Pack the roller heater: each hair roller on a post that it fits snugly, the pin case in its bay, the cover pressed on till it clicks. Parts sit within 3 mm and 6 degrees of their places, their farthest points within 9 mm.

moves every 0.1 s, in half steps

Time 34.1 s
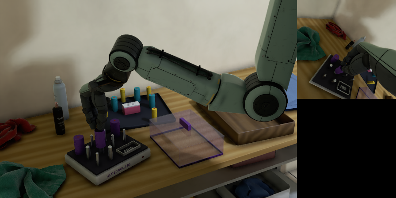C525 R464638497501600500432501574000t520547649i531563651m508566650r487548580e569606468

R500502500t500507497i499495498m500497498r500500499
R500504500t501513495i498493497m499494497r500500497
R502514500t501515494i498492496m499493496r500500496
R502524500t502516494i498491497m499492497
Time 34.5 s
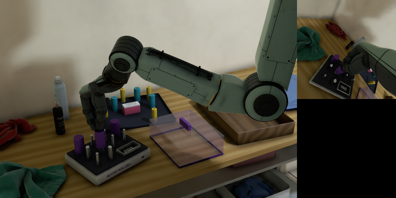C525 R464639497500600500432500574000t519551648i530561650m508562649r487548577e569606468

R504534500t501510497i499492498m500496499r500500497
R504538500t501505499i499495499m500498500r500500497
R502538500i499497499r500501497
R502536498t501506498i498496498r500501499
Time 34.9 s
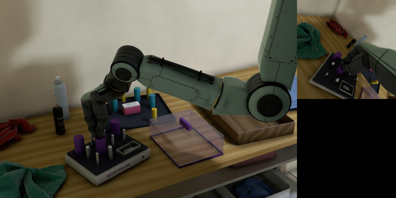C525 R464644497500600500432500574000t519552648i531561650m508562650r487549573e571606467

R504534498t501504499i499498499m500498499r500501501
Rt502507498i498495498m500496498
Rt501504499m500498499r500500501
Ri499494498
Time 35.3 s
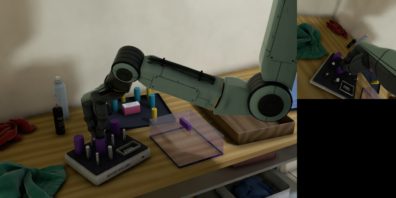C525 R464644497499600500432500574000t519552648i531562650m508562649r487550574e571606467

R504530500r500500501
R504508500t501497500i500501500m500503500r500499502
R504484508502502496500t501485501i500509500m500513500r500499504
R503468544502506498500t500477501i500518500m500519501r500499505
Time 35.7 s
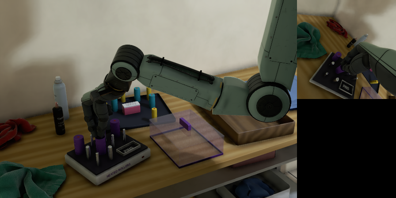C525 R464644498501600500433501574000t519549648i531563650m508566649r487549576e570606468

R505464580500510502500i500519500m500517501
R506478601500514500500i499514500
R504490606500516500500
R504498606502516500500
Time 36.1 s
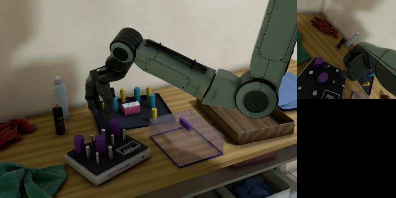C525 R465638518500600499440501580034t519529649i531582650m508583650r487548580e565605472

R506500607502516500500i500501500
R506500605502518500500
R506500607502518500500
R506502607502518500500
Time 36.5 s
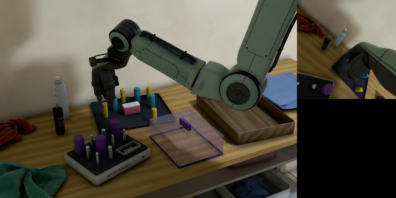C525 R466638542500600499451501587035t519529649i531583650m508583650r487548580e558603479

R504506606502518500500
R504510604502518500500
R506516603502516500500
R504530598502514500500
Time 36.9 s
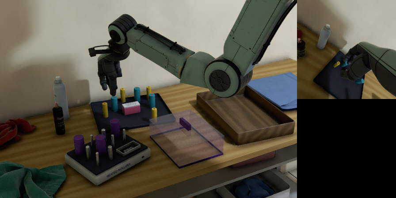C525 R467640562501600499461501592035t519529649i531583650m508583650r487548580e550599489

R503542588502514500500
R502548558502510500500
R502546528502506500500
R500530508
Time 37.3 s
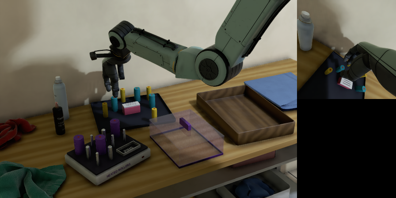C525 R467650579501600499470502595035t519529649i531583650m508583650r487548580e546595496

hold
hold
hold
R500514500t500503500i500497500m500497500
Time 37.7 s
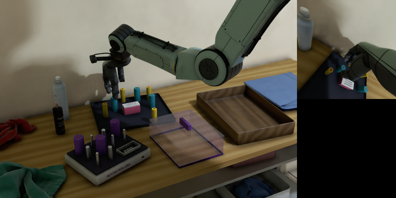C525 R467652579501600499470501595035t519529649i531583650m508583650r487548580e546596496

R500528500t500506500i500494500m500494500
R502532500
R500526500t500505500i500494500m500494500
R500516498t500505500i500494500m500494500
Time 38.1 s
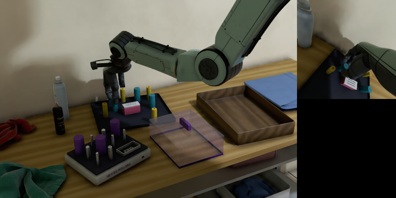C525 R467658579501600499470501595023t520535649i531577650m508577650r487548580e546595496

Ri500494500m500494500
Rt500505500i500494500m500494500
Rt500500499i500494499m500499499
Rt500502500i500498500m500498499
